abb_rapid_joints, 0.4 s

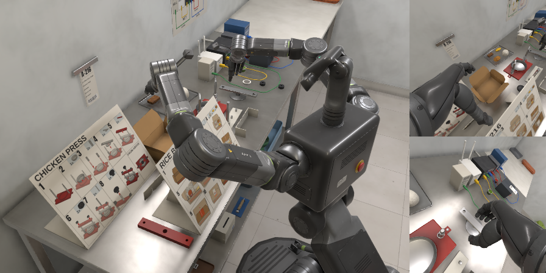R joints 110 24 -105 64 -106 82 -88, 667 -204 146, 3 12 -99, 67 -74 -8, 51, tips 15 14 124, 21 79 126, 4 80 126, -12 80 121, -28 82 109. L joints -3 126 27 100 130 -56 31, 462 292 345, -1 -37 -93, -100 0 0, 96, tips 15 24 117, 21 -117 117, 4 -118 118, -12 -118 115, -28 -115 95. Torso joints 245. Base. Camera -385 873 1031, 58 -50 -64, -66 -75 0
T_ROB_R: MoveAbsJ [110.4,23.6,-105.2,64.5,-106.0,82.1,-88.3], vmax, fine, tool0;
T_ROB_R: g_MoveTo 50.5;
T_ROB_R: Set_thumb [15.0,14.1,124.4];
T_ROB_R: Set_index [21.2,79.5,125.6];
T_ROB_R: Set_middle [4.4,79.8,125.5];
T_ROB_R: Set_ring [-12.5,80.5,121.4];
T_ROB_R: Set_little [-27.6,82.3,109.0];
T_ROB_L: MoveAbsJ [-3.0,125.8,27.2,99.9,130.3,-56.4,30.8], vmax, fine, tool0;
T_ROB_L: g_MoveTo 96.0;
T_ROB_L: Set_thumb [15.5,23.5,116.9];
T_ROB_L: Set_index [20.8,-116.6,117.4];
T_ROB_L: Set_middle [4.0,-117.7,118.3];
T_ROB_L: Set_ring [-12.2,-117.9,114.8];
T_ROB_L: Set_little [-28.3,-114.7,94.5];
Set_torso [244.6];
Set_base [0.0,0.0,0.0];

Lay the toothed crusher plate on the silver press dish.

T_ROB_R: MoveAbsJ [103.7,20.1,-110.5,55.5,-109.6,85.2,-79.5], vmax, fine, tool0;
T_ROB_R: g_MoveTo 50.8;
T_ROB_R: Set_thumb [15.1,13.8,124.4];
T_ROB_R: Set_index [21.2,79.6,125.6];
T_ROB_R: Set_middle [4.4,79.9,125.5];
T_ROB_R: Set_ring [-12.5,81.0,121.4];
T_ROB_R: Set_little [-27.5,82.0,109.1];
T_ROB_L: MoveAbsJ [-2.9,125.7,27.2,99.9,130.2,-56.4,30.8], vmax, fine, tool0;
T_ROB_L: Set_index [21.0,-116.6,117.9];
T_ROB_L: Set_middle [4.1,-117.5,117.9];
T_ROB_L: Set_little [-27.9,-114.9,94.0];
Set_base [-0.1,0.2,0.0];
